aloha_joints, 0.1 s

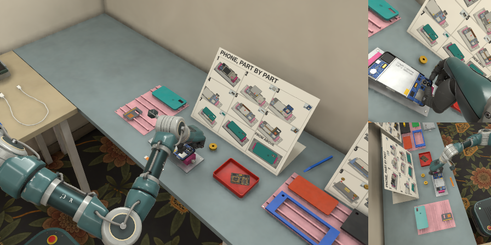R joints 33 63 -25 101 55 -71 26, 566 -356 872, -2 3 -100, 100 -6 -2, 7, tips 18 31 106, 18 63 108, 6 43 74, -10 41 66, -21 39 59. Torso joints 629. Base. Camera -52 -857 1798, 54 46 -71, 65 -76 0
[0.570, 1.091, -0.436, 1.755, 0.955, -1.236, 0.459, 0.07, 0.018, 0.031, 0.106, 0.018, 0.063, 0.108, 0.006, 0.043, 0.074, -0.010, 0.041, 0.066, -0.021, 0.039, 0.059, 0.629, 0.000, 0.000, 0.000]

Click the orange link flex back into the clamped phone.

[0.421, 1.212, -0.386, 1.936, 0.946, -1.190, 0.604, 0.07, 0.018, 0.030, 0.106, 0.017, 0.063, 0.108, 0.006, 0.044, 0.073, -0.010, 0.041, 0.065, -0.021, 0.039, 0.059, 0.630, 0.000, 0.000, 0.000]
